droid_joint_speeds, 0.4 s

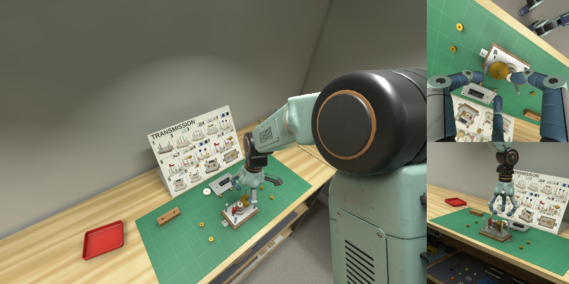R joints -3 22 111 0 38 -115, 437 27 120, 0 1 -100, -48 87 0, 50, tips 0 -34 138, 28 16 136, -28 16 136. Torso joints 269. Base. Camera 56 200 725, 75 -8 -66, -11 -99 0

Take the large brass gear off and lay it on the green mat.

[0.01, 0.00, 0.05, 0.00, -0.05, -0.01, 0.65, 0.000, 0.005, -0.005, -0.005, -0.004, -0.008, 0.007, -0.004, -0.009, 0.000, 0.000, 0.000, 0.000]
